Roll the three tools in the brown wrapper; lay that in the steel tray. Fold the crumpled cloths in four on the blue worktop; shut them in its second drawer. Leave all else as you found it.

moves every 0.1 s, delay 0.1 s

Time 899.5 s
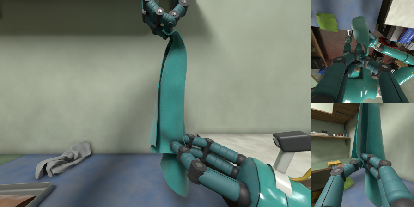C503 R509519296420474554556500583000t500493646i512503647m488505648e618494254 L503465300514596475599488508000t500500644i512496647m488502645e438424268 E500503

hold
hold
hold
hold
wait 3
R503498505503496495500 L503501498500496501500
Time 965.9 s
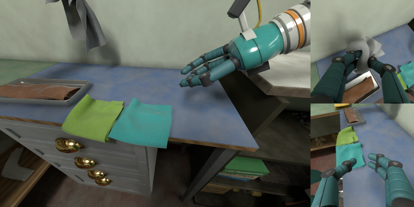C540 R519527308424557530537501593026t500478645i512521646m488521647e608445255 L431484361537577551580501440000t500510646i512496646m488496647e377434263 E509540

R508495496504504507500 L522476489504499496500
R508496496504504507500 L525478488504499497500
R508496495503504507500 L526480488504499497500
R508495496504504506500 L527480487504500497500
R508495496504504506500 L528480486504500497500
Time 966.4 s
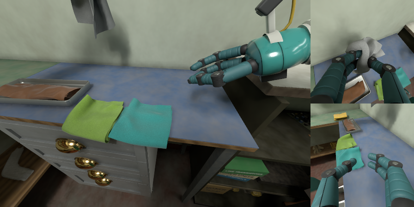C540 R522530309420547537542500591026t500478645i512521646m488521647e617460251 L440479357539572558582500443000t500509646i512496646m488496647e376435261 E509540

R508496496504504507500 L528480486504499497500
R508495496504503507500 L528480487504499497500
R508496496504504506500 L528481487504500497500e505489499
R508495496504504506500 L528483486504500497500
R509496495504504507500 L528484485504499497500
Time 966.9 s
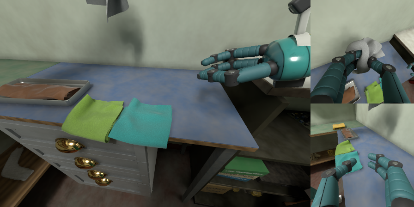C540 R528522304419534548551499586026t500478645i512521646m488521647e627470232 L459462347544564563582500443000t500509646i512496646m488496647e379424259 E509540

R508494496505504507500 L529484485
R508496496504504506500 L530489486502500499500
R508496497504504506500 L532492486502500499500
R508495497504504507500 L533493484
R508495496504504507500 L533494484501500499500e517487508
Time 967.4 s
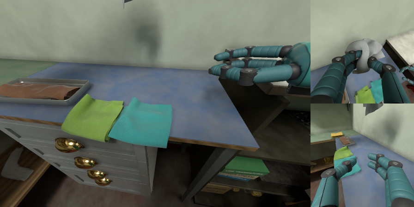C540 R533518302420520556557498582026t500478645i512521646m488521647e630481220 L476456339545561566583501444000t500509646i512496646m488496647e385419262 E509540

R508495495504504506500 L533493484e519485507
R508496495504504506500 L532494484501500499500
R508496496504504507500 L532494484501500499500
R507496497504504507500 L532494485501500499500
R507495497504504506500 L531493485501500499500
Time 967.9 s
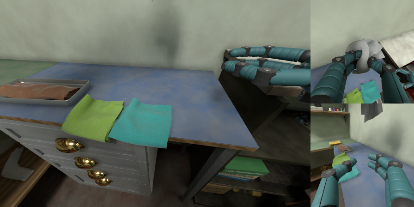C540 R537516300422508562562499578026t500478645i512521646m488521647e630489212 L492453331545559567583500444000t500509646i512496646m488496647e394414266 E509540

R506497497503504505500 L525495488501500499500
R505498497502503504500 L517497492
L508499496
hold
L500500500
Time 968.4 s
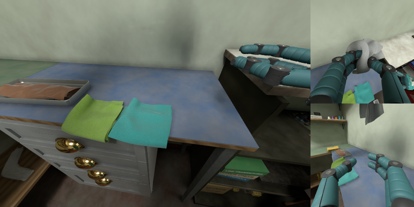C540 R539514299425500566566500575026t500478645i512521646m488521647e629495205 L501451326546557568583500444000t500509646i512496646m488496647e402410269 E509540

hold
hold
hold
L500500501
R499500501
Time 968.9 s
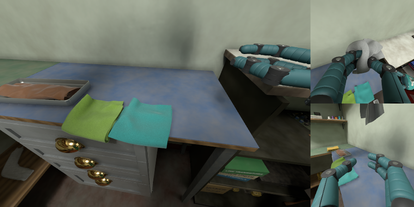C540 R539515299425500566566500575026t500478645i512521646m488521647e629495205 L501451326546557568583500444000t500509646i512496646m488496647e402410269 E509540

hold
hold
hold
hold
hold
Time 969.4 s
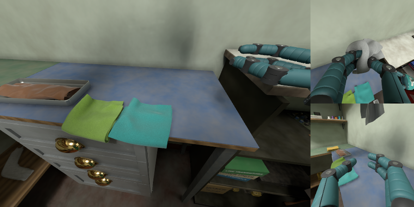C540 R539515299425500566566500575026t500478645i512521646m488521647e629495205 L501451326546558568583500444000t500509646i512496646m488496647e402410269 E509540

E500499
E500485
E500456
E500422
E500395
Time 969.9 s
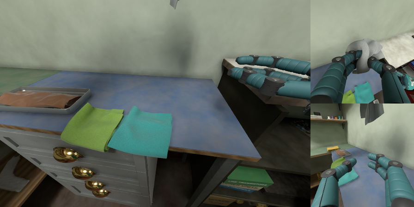C537 R538521302424500565565500576026t500478645i512521646m488521647e630501210 L500457329545558568584500445000t500509646i512496646m488496647e401416269 E509531

E500384
E500390
E500415
E500449
hold
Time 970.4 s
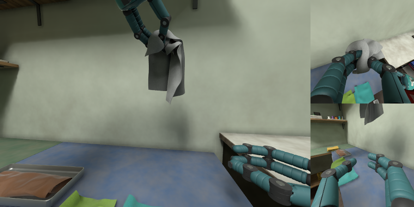C505 R540531299424500565565500576026t500478645i512521646m488521647e631511205 L502467326545558568583500444000t500509646i512496646m488496647e403426267 E509502

hold
hold
hold
hold
hold
hold
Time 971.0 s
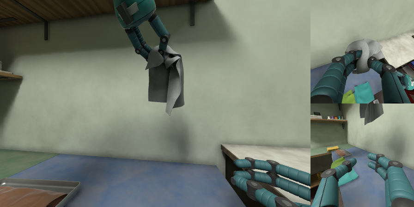C500 R544532302424500565565500576026t500478645i512521646m488521647e635512209 L506468329545558568583500445000t500509646i512496646m488496647e407428271 E509500

hold
R497497502500501501500t500499500i500501500m500501500
R493492505501503502500
R487487508501506504500
R484483510500508505500
R483481510500509506500
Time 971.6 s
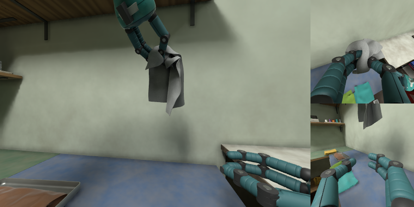C500 R540528305428497570570503572028t500477645i512522647m488522647e631521208 L506468329545558568583500445000t500509646i512496646m488496647e407428270 E509500

R483481511501510506500e454559493
R483481511501510506500e448553498
R483480512501509506500e444547502
R483481512500509506500e440541505
R483481512500509506500e439534507
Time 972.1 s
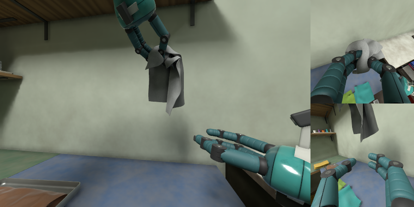C500 R530517312443488582581512558028t500477645i512522647m488522647e600554206 L506468329545558568583500445000t500509646i512496646m488496647e407428270 E509500

R484482513501510506500e439526509
R484484515501509506500e441519511 L500499500
R484487517500508505500e444513513
R485488518500507505500e450507513 Le501497498
R488491516500506504500
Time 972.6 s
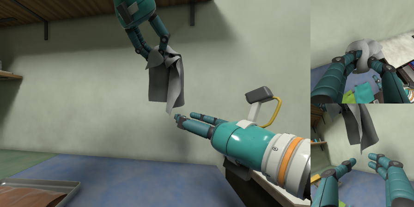C500 R523509319457483589587519546028t500477645i512522647m488522647e575562211 L506468329545558568583500445000t500509646i512496646m488496647e407428271 E509500

R492495511500504502500
R497498506500502501500
hold
R500500500
hold
hold
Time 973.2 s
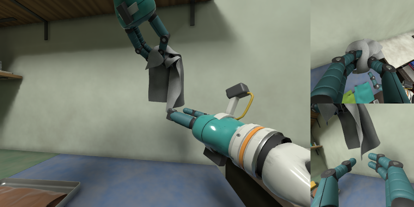C500 R520507324462482591588522541028t500477645i512522647m488522647e563563214 L506468329545558568583500445000t500509646i512496646m488496647e407427270 E509500

hold
R499499503
R497498507
R495497512
R493497516
R492495517
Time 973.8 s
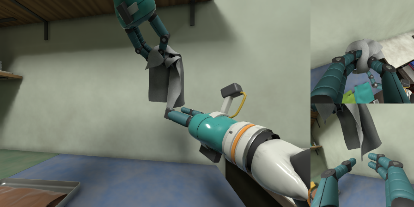C500 R519506327462482591588522541028t500477645i512522647m488522647e561562219 L506468329545558568583500445000t500509646i512496646m488496647e407427270 E509500

R492496517
R494497513
R496498509
hold
hold
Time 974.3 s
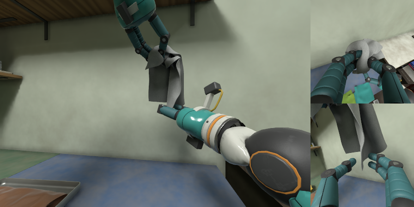C500 R516505334462482591588522541028t500477645i512522647m488522647e559560225 L506468329545558568583500445000t500509646i512496646m488496647e407427270 E509500

R500500500
hold
Rt500504500i500496500m500495500
Rt500505500i500495500m500494500
Rt500505500i500495500m500494500
Rt500505500i500495500m500494500
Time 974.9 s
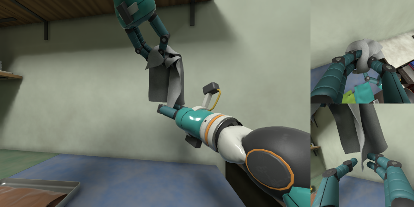C500 R515504334462482591588522541019t500481645i512518647m488517647e558560225 L506468329545558568583500445000t500509646i512496646m488496647e407427270 E509500

Rt500505500i500495500m500494500
Rt500505500i500495500m500494500
Rt500505500i500495500m500494500
Rt500505500i500495500m500494500
Rt500505500i500495500m500494499
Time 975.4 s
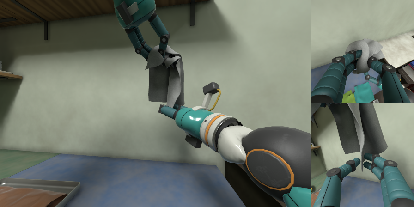C500 R515504334462482591588522541004t500489645i512511647m488508647e558560225 L506468329545558568583500445000t500509646i512496646m488496647e407427270 E509500

Rt500505500i500495500m500494499
Rt500505500i500495500m500494500
Rt500505500i500495500
Rt500506499i500494499
Rt500503498i500498499m500496498
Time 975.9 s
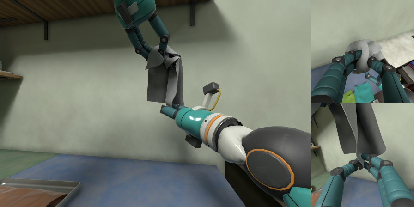C500 R515504334462482591588522541000t500493646i512504647m488503648e558560225 L506468329545558568583500445000t500509646i512496646m488496647e407427270 E509500

Rt500511494i500492496m500489495
Rt500519490i500486493m500483492
Rt500524487i500482491m500480489
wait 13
R501497500502500492500 L497502501500501500500
R502494499504500484500 L494504502500502500500
R503493499505499481500 L492505503500502500500
R502493499505499481500e533489517 L492505503500502500500
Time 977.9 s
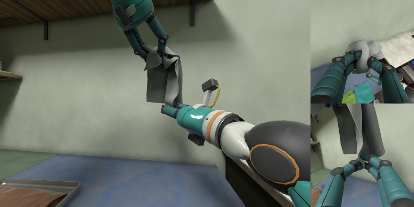C500 R516503334460484590591507542000t500494646i512503646m488503647e567558229 L504469330547557567582500443000t500509646i512496646m488496647e405429270 E509500

R502492499505499481500e532487518 L492505503499503501500
R502492499504500482500e529486517 L493505503499503501500
R502493499504500482500e528484517 L493505504500502500500
R502492500505499481500e527483516 L493504503500502500500
R502494500504499481500e526481516 L492505502499503501500
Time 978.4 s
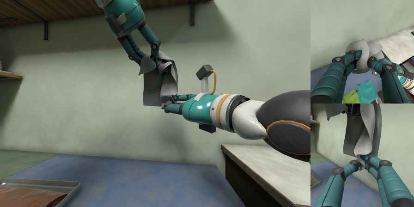C500 R517499334455491589586472542000t500494646i512503646m488503647e582550238 L500472331549558565580500440000t500509646i512496646m488496647e401431269 E509500

R502493499504499481500 L492505503
R502492499505499481500 L492505503500502500500
R502492499505499481500i500485492 L493505503500503500500
R502493499504500481500 L493505503499503500500
R502493499504500481500 L492505503499502501500
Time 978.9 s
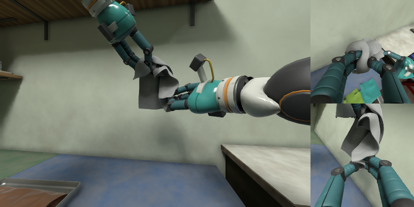C500 R518495333452501588570440539000t500495645i512502646m488503647e594539246 L496475332552559562576500436000t500509646i512496646m488496647e396434268 E509500

R502492499505499482500 L492505502500502501500
R502492499505499482500 L493504502500503500500
R502493499504499481500m500480490 L493504503499503500500
R501493499504499481500 L493505503499502500500
R502492499504500481500 L493505503500502501500
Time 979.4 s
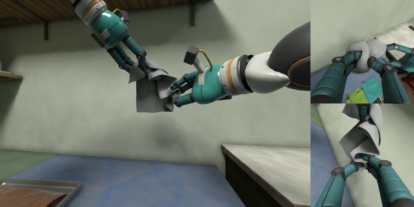C500 R519492333453509588547419534000t500495645i512502646m488504648e601528252 L493477334554560559574500432000t500509646i512496646m488496647e394436267 E509500

R502492499504500481500e512470512 L493505502500503501500
R501492499505499481500e511470511 L492504503500503500500
R501494499504499483500e508473509 L493504503499502500500
R501496500502500489500 L496503502
L499500500
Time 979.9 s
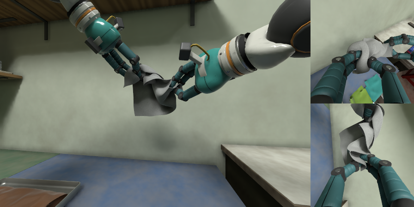C500 R520488332457517588516405527000t500495645i512502646m488504648e607513258 L489479335556561556571500429000t500509646i512496646m488496647e391439266 E509500

hold
hold
L500500500
hold
hold
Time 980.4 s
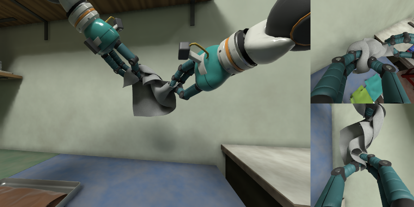C500 R520487332457519589513404526000t500495645i512502646m488504648e607511258 L488480335556561556571500429000t500509646i512496646m488496647e391439266 E509500

hold
R501497499502500492500 L497502501500502500500t500481490i500512494m500516492
R501494499504499484500 L494504502t500493495i500500498m500503496
R500493500504497483500 L495503502t500513500i500481501m500483500
R500495500502496485500 L498502500t500524500i500474501m500476500
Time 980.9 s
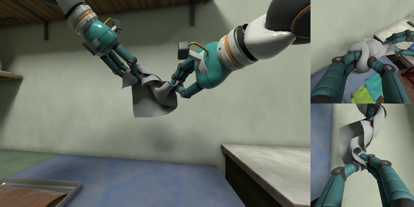C500 R520486332459521589502403523000t500496645i512502646m488504648e608507260 L487480336557561555569500428000t500509645i512496646m488496647e389440265 E509500

R500495500501495485500 L499501500t500525501i500473501m500473500
R500495500501495485500 Lt500515500i500484500m500483500
R500495500501495486500 L499501500t500505500i500493500
R500495500500495486500
R500495500500495485500
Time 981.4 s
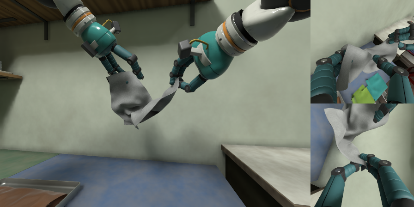C500 R520484332459529586473406519000t500496645i512502646m488504648e611494261 L487481336557561555569500428049t500534646i512468647m488468647e389440265 E509500

R500495500501495485500 L500500500500501501500
R499495500501495486500 L499501499
R499495500501495486500 L499501499500500500500
R500495500501495486500
R500495500501495485500e498478501 L500501500
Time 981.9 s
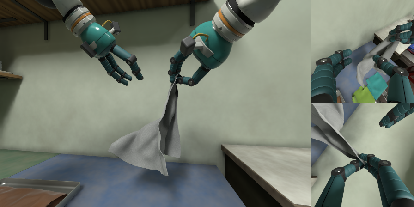C500 R520481332460540582445417514000t500496645i512502646m488504648e611481263 L486481335557561554569500428050t500534646i512467647m488467647e389440265 E509500

R499495500501495485500e497478502 L500501500
R499495500501495486500e496480502
R499496500501495486500 L499501500
R500494500501495486500 L498500499
R500495500501495486500 L496500497501501499500
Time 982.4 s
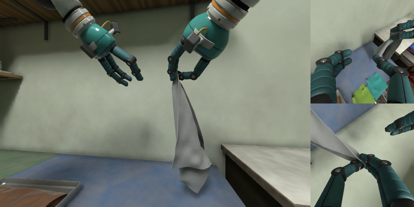C500 R519479332464549580424435506000t500496645i512501646m488504648e608470264 L486482335557561554569500428050t500534646i512467647m488467647e388441265 E509500

R499495500501494488500 L493499495502501498500
R499495499500494489500 L491499493502501497500
R499495499500494489500 L491499493502501497500
R500496500501495489500 L491499494503501497500
R499495500501495489500 L491499494503501497500
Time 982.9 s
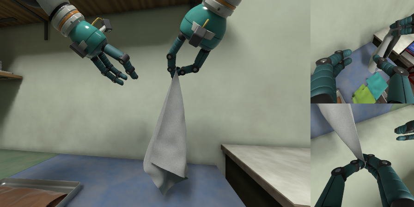C500 R519476331467555577413451497000t500496645i512501646m488505648e607465264 L482481333560558555568500427050t500534646i512467647m488467647e384443261 E509500

R499495499500494489500 L491500493502501497500
R500495499500494489500 L491499493502502497500
R500496499501494489500 L491499493502502497500
R499495500501494489500 L491499494503501498500
R499495500501494489500 L491499494503501498500
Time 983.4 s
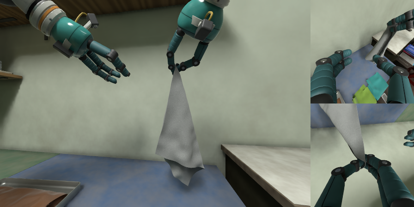C500 R519474331471560574405470487000t500496645i512501646m488505648e604460265 L478481329565551556566499425050t500534646i512467647m488467647e378446254 E509500

R499496499500494489500 L491499494502501497500
R499496499500495489500 L491499494502501497500
R499495500501495488500 L492499493503501497500
R499495500501494489500 L491500493502501497500
R500495499500494490500 L492500494502501498500
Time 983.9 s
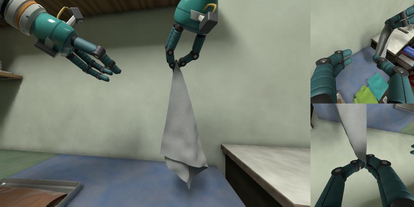C500 R519471331477565572403493476000t500497645i512501646m488505649e600453266 L473480325568544558565500424050t500534646i512467647m488467647e372450246 E509500

R500497499500497493500 L495499497501501498500
hold
L500500500500500500500
hold
hold
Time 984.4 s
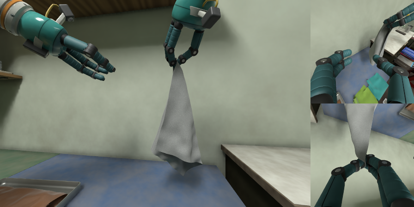C500 R519471331480567571404500472000t500497645i512501646m488505649e599452266 L471479324570542558564500423050t500534646i512467647m488467647e371451244 E509500

L500500500
hold
hold
hold
hold
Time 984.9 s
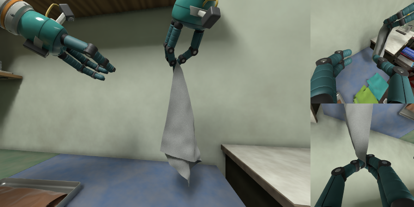C500 R519471330479567571404500472000t500497645i512501646m488505649e599452266 L471479324570542558564500423050t500534646i512467647m488467647e371451244 E509500

hold
hold
hold
hold
hold
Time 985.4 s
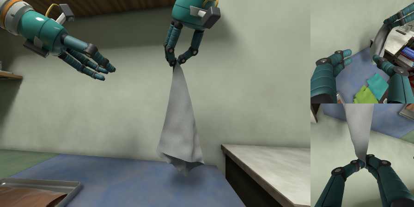C500 R519471330479567571404500472000t500497645i512501646m488505649e599452266 L471479324570542558564500423050t500534646i512467647m488467647e371451244 E509500

hold
hold
hold
hold
hold
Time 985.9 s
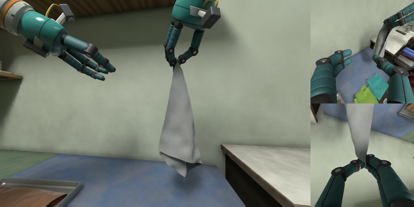C500 R519471330479567571404500472000t500497645i512501646m488505649e599452266 L471479324570542558564500423050t500534646i512467647m488467647e371451244 E509500

hold
hold
hold
hold
hold
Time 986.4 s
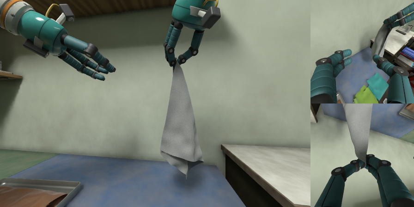C500 R519471330479567571404500472000t500497645i512501646m488505649e599452266 L471479324570542558564500423050t500534646i512467647m488467647e371451244 E509500

hold
hold
hold
hold
hold
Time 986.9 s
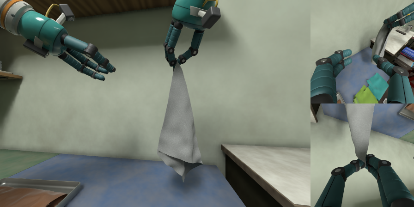C500 R519471330479567571404500472000t500497645i512501646m488505649e599452266 L471479324570542558564500423050t500534646i512467647m488467647e371451244 E509500

hold
hold
hold
hold
hold
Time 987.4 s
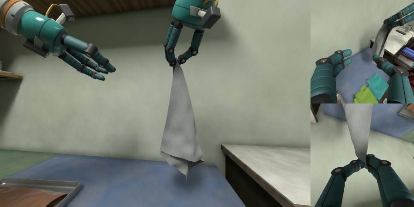C500 R519471330479567571404500472000t500497645i512501646m488505649e599452266 L471479324570542558564500423050t500534646i512467647m488467647e371451244 E509500

hold
hold
hold
hold
hold
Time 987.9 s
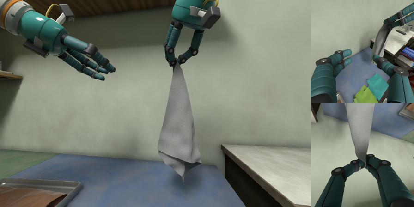C500 R519471330479567571404500472000t500497645i512501646m488505649e599452266 L471479324570542558564500423050t500534646i512467647m488467647e371451244 E509500

hold
hold
hold
hold
hold
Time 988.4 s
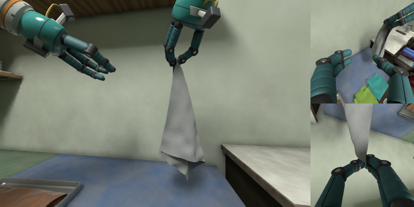C500 R519471330479567571404500472000t500497645i512501646m488505649e599452266 L471479324570542558564500423050t500534646i512467647m488467647e371451244 E509500

hold
hold
hold
hold
hold
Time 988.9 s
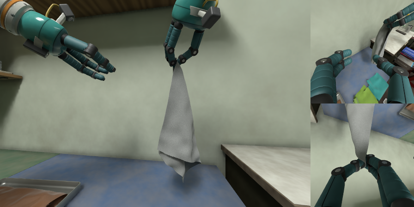C500 R519471330479567571404500472000t500497645i512501646m488505649e599452266 L471479324570542558564500423050t500534646i512467647m488467647e371451244 E509500

hold
hold
hold
hold
hold
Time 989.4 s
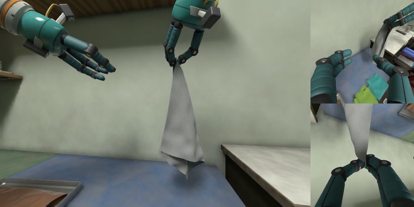C500 R519471330479567571404500472000t500497645i512501646m488505649e599452266 L471479324570542558564500423050t500534646i512467647m488467647e371451244 E509500

hold
hold
hold
hold
hold
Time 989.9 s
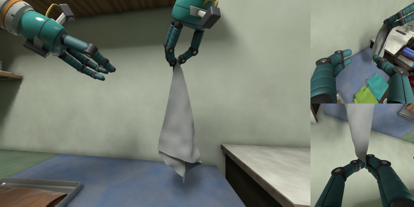C500 R519471330479567571404500472000t500497645i512501646m488505649e599452266 L471479324570542558564500423050t500534646i512467647m488467647e371451244 E509500

hold
hold
hold
hold
hold
